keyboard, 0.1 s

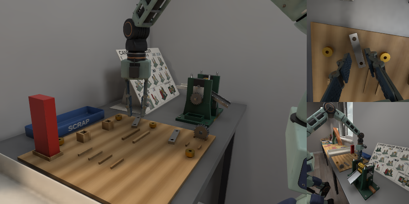R -54 252 752, 1 100 1, 100 -1 -10, 35. Base. Camera 312, 1 28 96, 100 -3 0

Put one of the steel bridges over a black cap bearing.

> f2
